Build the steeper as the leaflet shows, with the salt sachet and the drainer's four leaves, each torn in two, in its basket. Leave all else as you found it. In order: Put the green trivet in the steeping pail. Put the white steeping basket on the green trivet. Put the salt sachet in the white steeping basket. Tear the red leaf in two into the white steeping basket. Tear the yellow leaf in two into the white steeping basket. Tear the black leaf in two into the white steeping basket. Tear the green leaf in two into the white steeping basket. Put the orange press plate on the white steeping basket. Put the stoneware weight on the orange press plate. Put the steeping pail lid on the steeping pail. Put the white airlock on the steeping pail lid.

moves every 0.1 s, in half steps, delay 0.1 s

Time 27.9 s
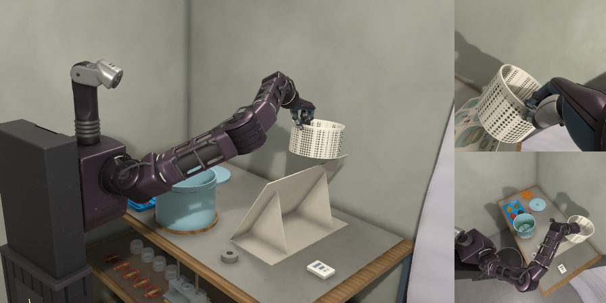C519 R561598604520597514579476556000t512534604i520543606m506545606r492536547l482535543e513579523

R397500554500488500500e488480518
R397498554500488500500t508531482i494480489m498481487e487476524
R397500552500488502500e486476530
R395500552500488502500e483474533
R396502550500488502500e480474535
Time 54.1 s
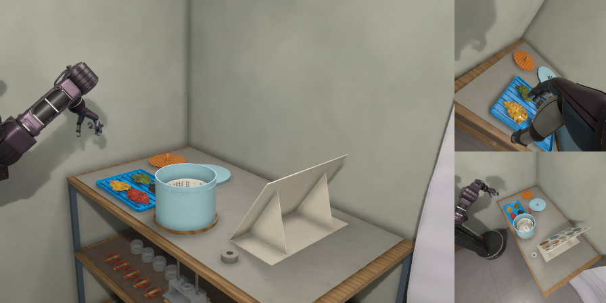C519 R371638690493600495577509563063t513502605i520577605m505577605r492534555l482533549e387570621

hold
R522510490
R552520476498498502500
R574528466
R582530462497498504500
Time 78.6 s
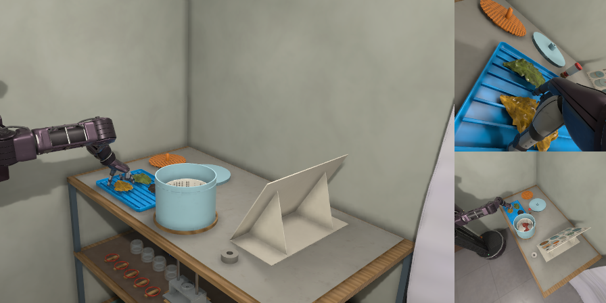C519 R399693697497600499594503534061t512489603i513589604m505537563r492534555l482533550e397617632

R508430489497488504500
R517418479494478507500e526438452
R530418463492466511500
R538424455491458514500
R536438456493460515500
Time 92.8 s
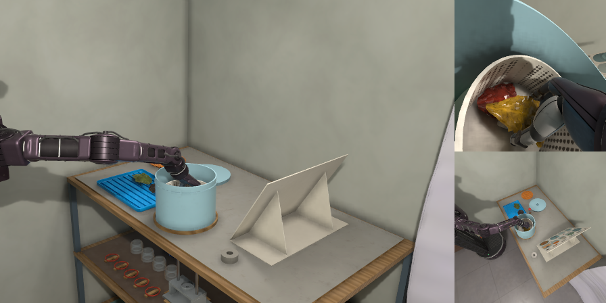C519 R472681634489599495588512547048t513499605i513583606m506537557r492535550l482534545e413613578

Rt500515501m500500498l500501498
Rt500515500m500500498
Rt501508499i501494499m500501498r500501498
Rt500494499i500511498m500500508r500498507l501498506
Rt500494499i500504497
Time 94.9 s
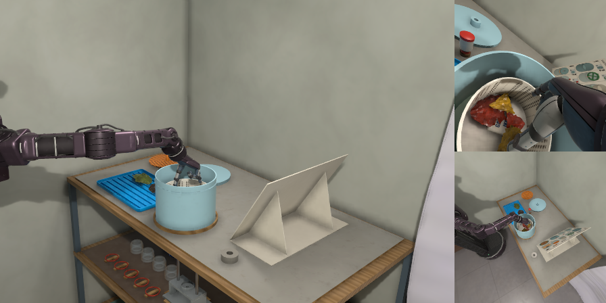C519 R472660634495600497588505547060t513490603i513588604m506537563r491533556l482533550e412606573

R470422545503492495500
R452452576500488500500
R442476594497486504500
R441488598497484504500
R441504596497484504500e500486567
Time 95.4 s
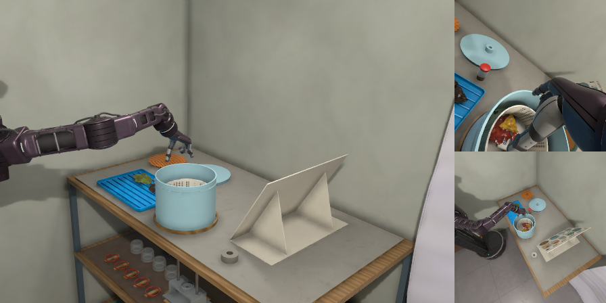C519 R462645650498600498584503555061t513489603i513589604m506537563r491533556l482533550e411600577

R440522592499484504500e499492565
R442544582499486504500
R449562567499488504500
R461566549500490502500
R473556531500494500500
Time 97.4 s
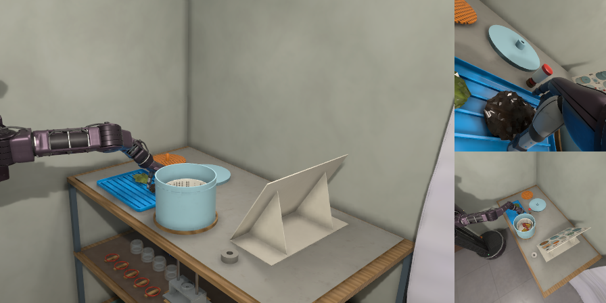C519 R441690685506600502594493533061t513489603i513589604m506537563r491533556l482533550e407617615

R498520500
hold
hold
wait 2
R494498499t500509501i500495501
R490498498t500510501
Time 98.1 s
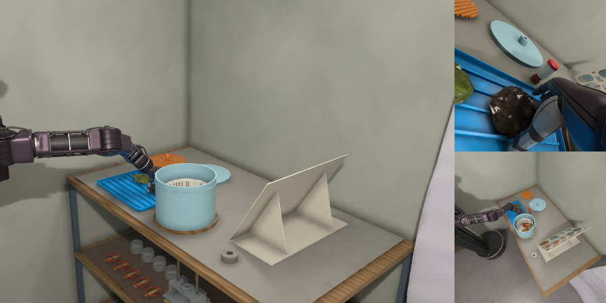C519 R441694685507600503594493533061t513489603i513589604m506537563r491533556l482533550e407620616

R488498498498500500500t500509501i500495501
R491500496498500502500t500502501i500493501
R492502498496500507500t500505501i500492502m500500499r500500499l500500499
R494502499498500510500t500507501i500492502m500500497r500500498l500500498
Rt500509501r500500497
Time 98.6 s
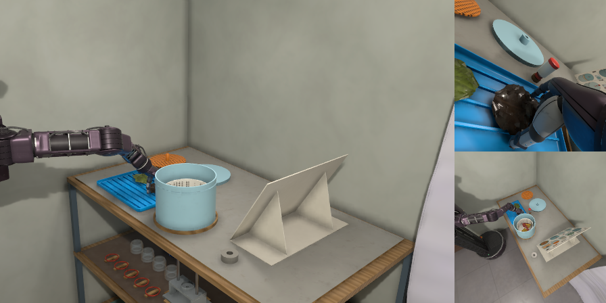C519 R440694684505600501594495533051t513496604i513583605m506537562r491533555l482533550e407620616

Rt500507501m500500497l501500498
Rt500505501m500500497r500500498l501500498
Rr500501498
Rm500500498
hold
R498498500r500501499l500501499
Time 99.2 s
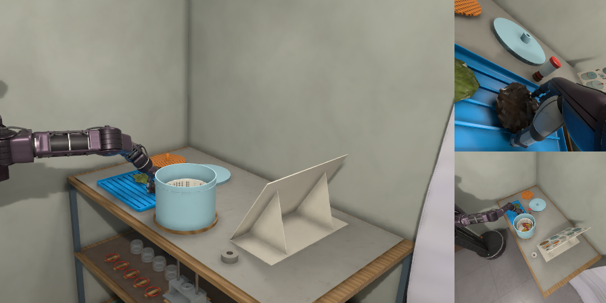C519 R439694684502600501594498533050t513498605i512584605m506537557r492534551l483533547e407620616

R498480500498500502500
R498456500
R498428500e505456487
R498412500t500506500e505448487
R498404500e503446486
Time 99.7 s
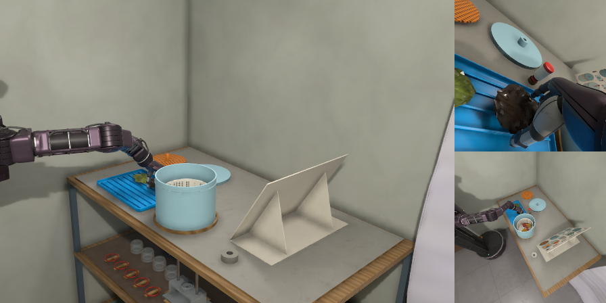C519 R439686684501600500594499533049t513498605i513583605m506537557r492535551l482534546e408615614

R496436499
R498472500t500506501
hold
hold
R496498501
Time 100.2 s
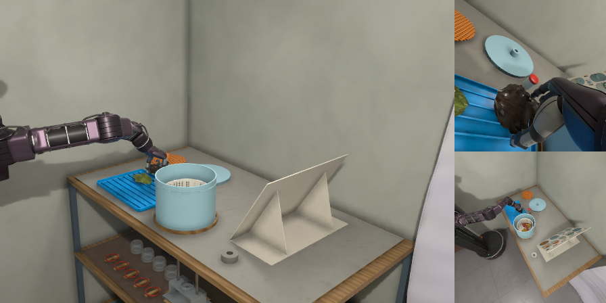C519 R439673684501600500594499533049t513498604i513583605m506537557r492535551l482534546e408608612

R496498499
R498498500
hold
hold
hold
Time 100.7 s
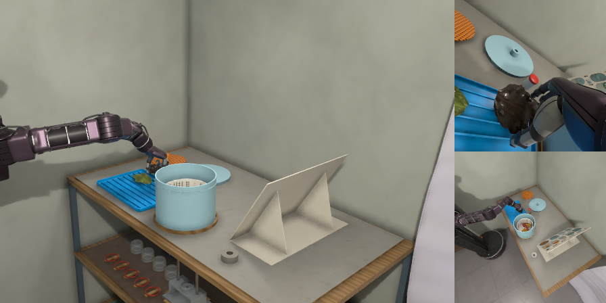C519 R440673684501600500594499533049t513498605i513583605m506537557r492535551l482534546e408608612

R496476499
R496450499
R498422498
R501404494
R510400480500498500500e498450469
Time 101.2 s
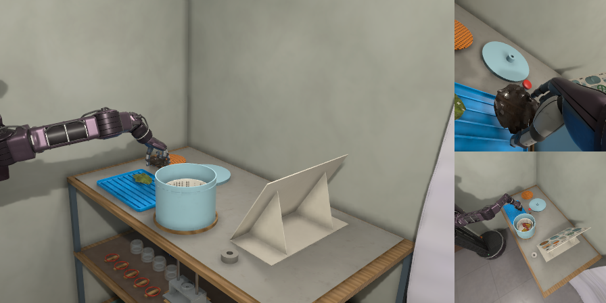C519 R440662683501600500594499533049t513498605i513583605m506537557r492535551l482534546e408603610

R520406461500496500500
R535430438500496500500
R545456420500494500500
R551484411498492502500
R554500409498492502500e509510418
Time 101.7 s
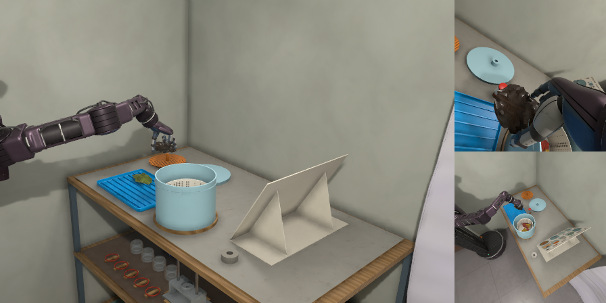C519 R448644669501600501593499537049t513498605i513583605m506537557r492535551l482534546e410595596

R554508409500492500500e507516420
R554508409500492500500e502518423
R555506405500492500500
R554510407500494500500
R548530418498494502500
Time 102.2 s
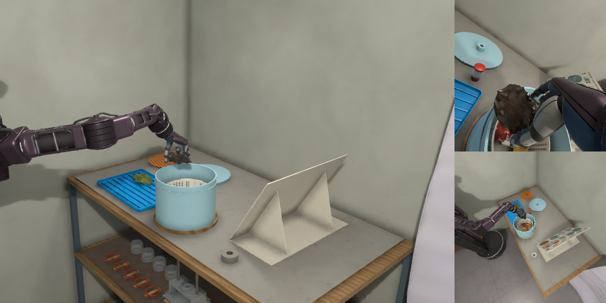C519 R463646645500600500590500544049t513498605i513583605m506537557r492535551l482534546e411599576

R539554432497496505500
R525576456496498507500
R515590479494500507500e506526509
R507592495494500507500e507522524
R504584503496500507500
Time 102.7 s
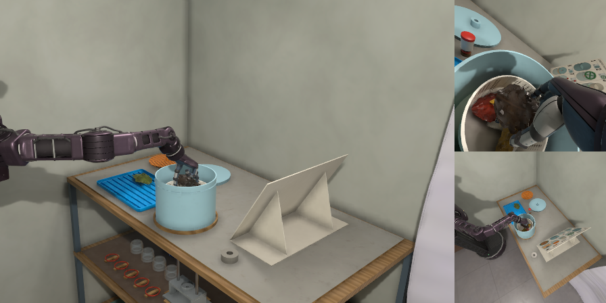C519 R471664632495600497588506546049t513498605i513583605m506537557r492535551l482534546e411607569

R503574505496500507500
R502558502497500505500
R500534502
hold
hold
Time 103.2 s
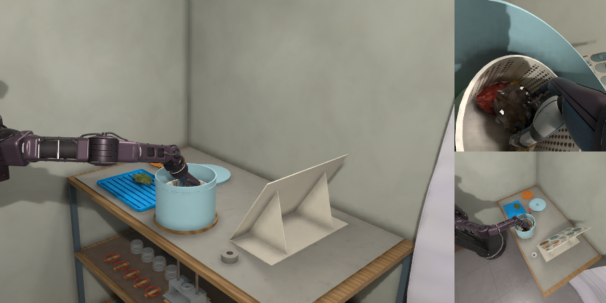C519 R472679632489599494588512546049t513498605i513583605m506537557r492535551l482534546e413613576

hold
hold
Rt500508501i500492501
Rt500514501i500486502m500500499r500500499l500500499
Rt501517501i501483502m500500498r500501498
Rl500500498
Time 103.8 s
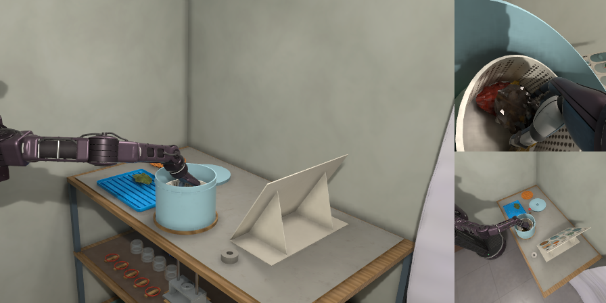C519 R472679632490599495588512546048t513499605i512582605m506537557r492535550l482534546e413613576

Rt501511500i501490500m500500498r500501498l500501498
Rt500506499i500494499m500501498r500501498
Rt499494499i499505498m500500508r500498507l500499506
Rt499495499i499504498
Rt499492500i499507499
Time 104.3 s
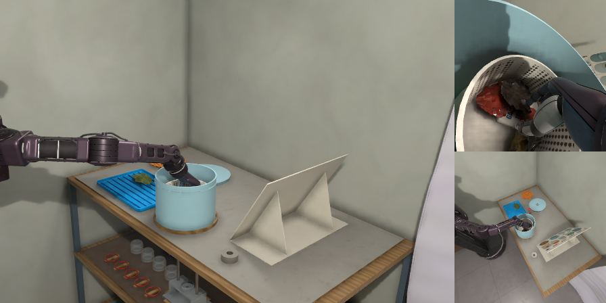C519 R472679632490599495588512546022t513516605i513564606m506537555r492536549l482534544e413613576

Rr500500502
Rt500497500
Rt500498500i500502500
R498476500500500498500t500487500i500513500
R496444499503500495500t500481498i500516499
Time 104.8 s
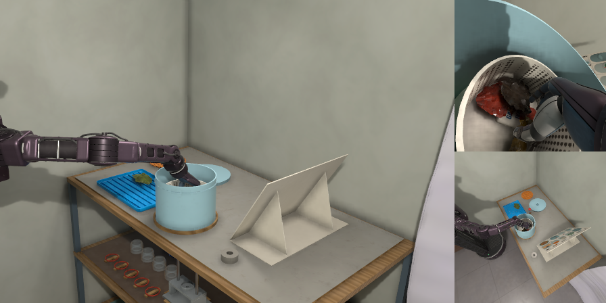C519 R472678632490599494588512546034t512508605i512571605m506537563r492534555l482533550e413613576

R496414499504500493500i501515498
R496396499504500491500
R492392507504498491500
R487394514504498491500e491460486
R475418540504496493500e496464509
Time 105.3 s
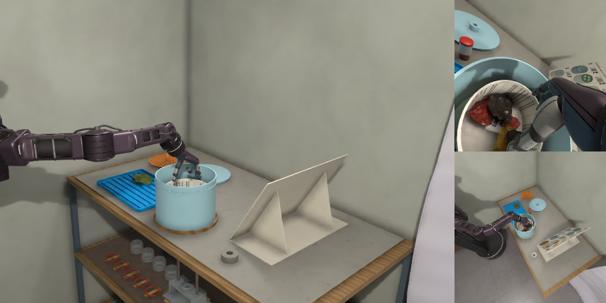C519 R471655633497600498588503547060t512490603i513588604m506537563r492534555l482533550e411607570

R461448571500494498500
R452472592500492502500
R449484598500492502500
R447492599500492502500
R443498596498490502500e497484571
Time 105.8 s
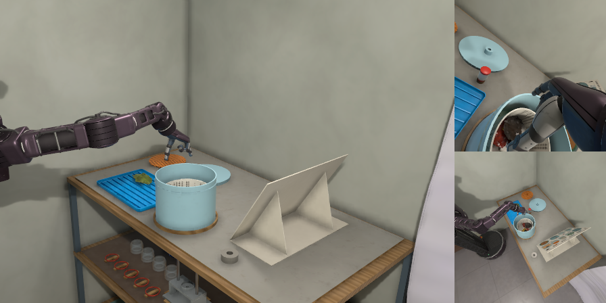C519 R461644653499600499585502552061t512489603i513588604m506537563r492534555l482533550e411599579

R440508594498490502500e496488571
R438516589500492502500e494496568
R436530583500492502500e494506566
R435540578500492502500e491510562
R434548574500492502500e489512561
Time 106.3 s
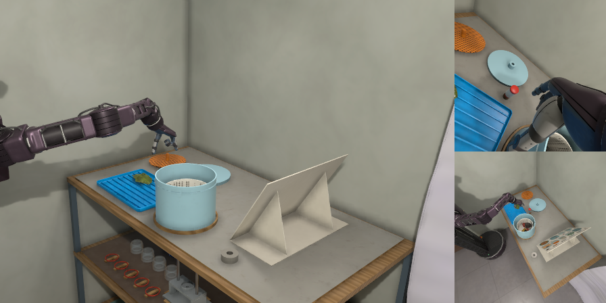C519 R446649677497600497581504559061t512489603i513588604m506537563r492534555l482533550e410598597

R434552570500492502500
R433554568500492502500
R433554566500492502500
R443548558500494502500
R454538546500494502500
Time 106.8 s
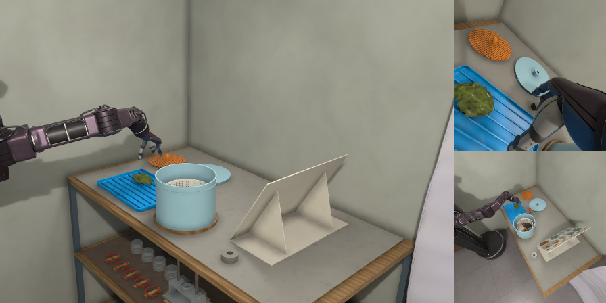C519 R429663695495600495577507564061t512489603i513588604m506537563r492534555l482533550e407603614

R470522528
hold
R496500501
hold
hold
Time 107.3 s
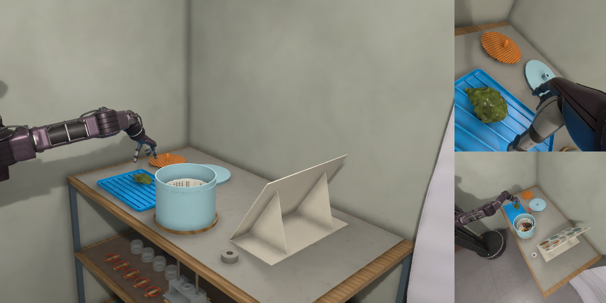C519 R425667700495600495575507566061t512489603i513588604m506537563r492534555l482533550e404606620

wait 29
R495500503500502500500t500503501i499497501
R488514516500512498500
R480532535500526498500e471512551
R473546550500536498500t500502501
R470554557500542500500
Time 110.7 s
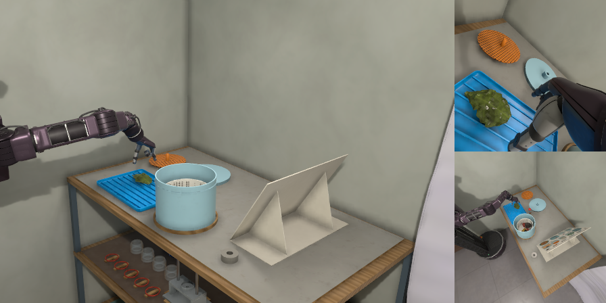C519 R423670703495600496581507558057t512492604i512586605m506537563r492534555l482533550e401608626

R470558555500540498500
R474560548500534498500
R482558529500522498500
R491552512502510498500
R498542502502504498500
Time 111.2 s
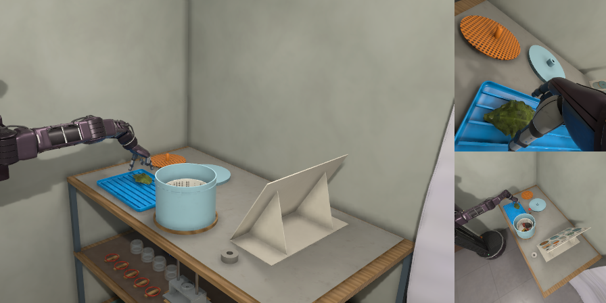C519 R417686716494600497595507531056t512493604i512586605m506537563r492534555l482533550e386621644

R498534500
R498520500
hold
hold
hold
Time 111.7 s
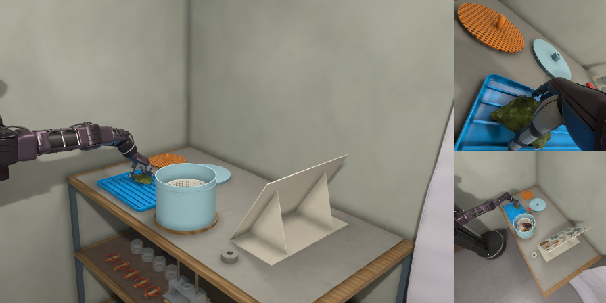C519 R417693716494600498595506529056t512493604i512586605m506537563r492534555l482533550e383627646

hold
R500498500t500505500i500495500
R504498503i500494500
R504498503i500494500
R504498503t500501500i500498500
R502498500t500504501i500495501m500500498r500500499l501500499
R500498500t500505501m500500497r500500497l501500498
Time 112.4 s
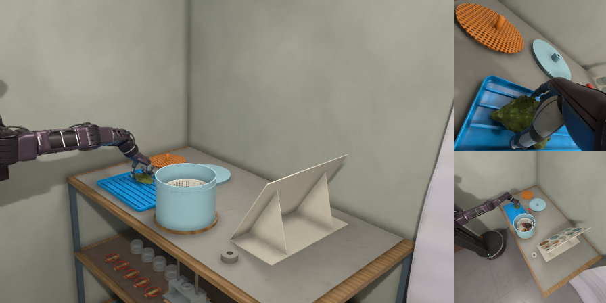C519 R418693717494600498595506529050t512496604i512581605m506537563r492534555l482533550e382628647

R500498500500500500500t500508501i500493501
Rm500500497l500500498
Rm500500497r500500498l500500498
Ri501494501
Rm500500498r500501498l500501498
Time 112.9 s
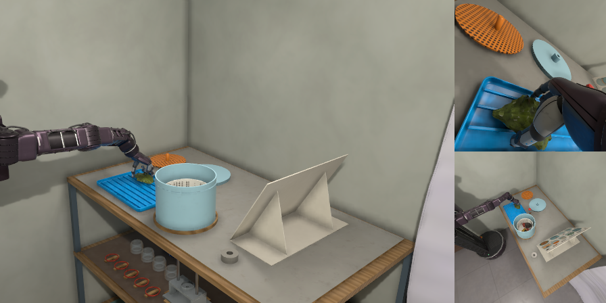C519 R418693717494600498595506530047t512498605i512579605m506537558r492534552l482533547e381628647

hold
hold
hold
R498476498
R501450494
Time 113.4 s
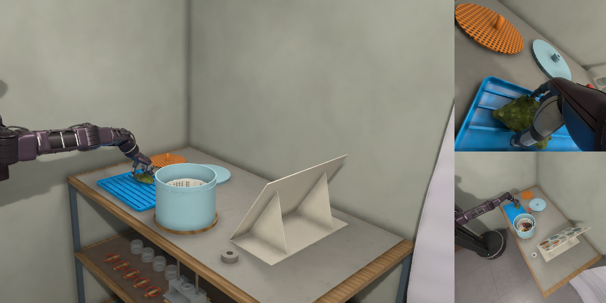C519 R418693717494600498595506530047t512498605i513579605m506537557r492535550l482534545e381628647

R511430486500498500500
R522422472e546434467
R538420455500498500500t501505501
R547424442500496500500i500494501
R552428437500494498500t501506501
